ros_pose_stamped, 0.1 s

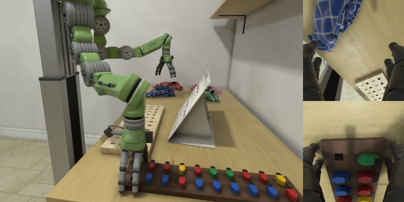R 363 -623 18, 0 0 -100, 16 99 0, 126, tips 18 -74 147, 18 74 147, -18 74 147, -18 -74 147. L 520 311 189, 0 0 -100, 73 -68 0, 126, tips 18 74 147, 18 -74 147, -18 -74 147, -18 74 147. Base. Camera 406 -1120 379, 1 96 -27, 100 0 1
right_pose: {position: {x: 0.3634, y: -0.6231, z: 0.0182}, orientation: {x: 0.081, y: 0.997, z: 0.001, w: 0.001}}
right_gripper: {position: 0.1261}
right_thumb: {thumb_x: 0.0184, thumb_y: -0.0739, thumb_z: 0.1467}
right_index: {index_x: 0.0184, index_y: 0.0737, index_z: 0.1467}
right_middle: {middle_x: -0.0184, middle_y: 0.0737, middle_z: 0.1467}
right_ring: {ring_x: -0.0184, ring_y: -0.0737, ring_z: 0.1467}
left_pose: {position: {x: 0.5199, y: 0.3106, z: 0.1890}, orientation: {x: 0.917, y: 0.398, z: 0.001, w: 0.001}}
left_gripper: {position: 0.1261}
left_thumb: {thumb_x: 0.0184, thumb_y: 0.0740, thumb_z: 0.1466}
left_index: {index_x: 0.0184, index_y: -0.0741, index_z: 0.1465}
left_middle: {middle_x: -0.0184, middle_y: -0.0741, middle_z: 0.1465}
left_ring: {ring_x: -0.0184, ring_y: 0.0741, ring_z: 0.1465}
base: {forward: 0.0000, left: 0.0000, turn_left: 0.000}

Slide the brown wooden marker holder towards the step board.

right_pose: {position: {x: 0.3629, y: -0.6228, z: 0.0161}, orientation: {x: 0.081, y: 0.997, z: 0.000, w: 0.002}}
right_index: {index_x: 0.0184, index_y: 0.0736, index_z: 0.1467}
right_middle: {middle_x: -0.0184, middle_y: 0.0736, middle_z: 0.1467}
right_ring: {ring_x: -0.0184, ring_y: -0.0736, ring_z: 0.1467}
left_pose: {position: {x: 0.5197, y: 0.3108, z: 0.1889}, orientation: {x: 0.917, y: 0.398, z: 0.001, w: 0.002}}
